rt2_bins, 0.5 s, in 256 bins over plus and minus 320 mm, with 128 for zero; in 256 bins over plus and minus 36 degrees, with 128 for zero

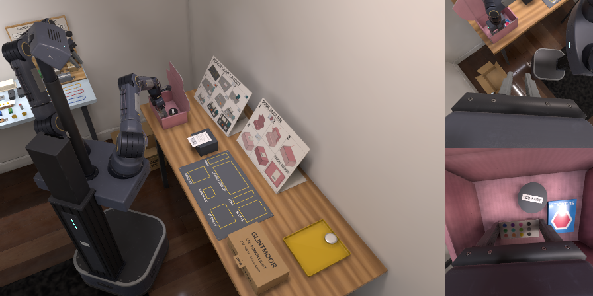R 653 -63 21, 14 -15 -98, -73 -69 0, 85. L 481 298 394, 1 -53 -85, -100 -1 -1, 26. Base. Camera -850 -881 1485, 65 19 -73, 29 -96 1

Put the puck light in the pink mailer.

0 128 128 127 128 128 128 23 128 128 128 128 128 128 195 128 128 128
